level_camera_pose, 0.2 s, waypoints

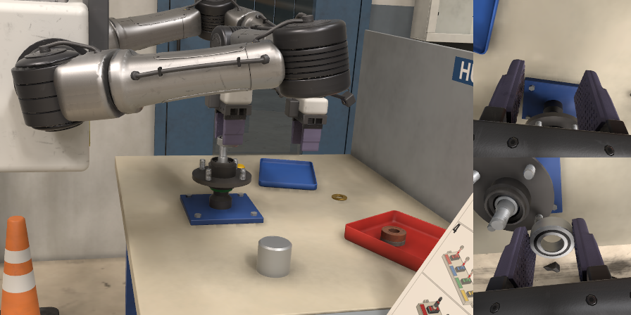R 2 290 1161, 0 100 -1, 32 0 -95, 39. L 169 330 1299, -1 100 -1, 23 0 -97, 52. Base. Camera 471, 2 28 96, 100 -6 0
R500573540500600499532500405039 L542582575499600499523500403052 B500500500

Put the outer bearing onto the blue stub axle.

R499571552500600500544500410030 L554588580500600500523500403052
